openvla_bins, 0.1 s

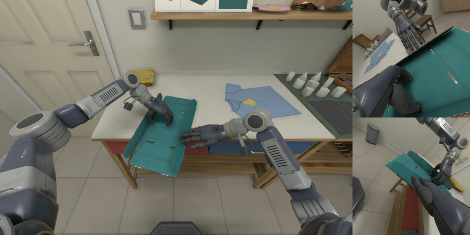R 123 130 580, -7 68 73, -96 -24 14, 32, tips 56 104 74, 27 143 97, 4 158 95, -18 145 97, -39 120 89. L -78 24 672, 0 69 72, -99 -10 8, 60, tips 15 -9 124, 21 -83 125, 4 -86 125, -12 -84 122, -28 -87 109. Base. Head 0 46. Camera 1316, 0 -70 -72

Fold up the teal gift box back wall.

127 127 128 127 130 126 86 128 128 128 128 128 128 128 128 128 128 128 128 128 128 128 128 128 128 128 128 128 180 128 128 128 128 128 128 128 128 128 128 128 128 128 128 128 128 128 128 128 128
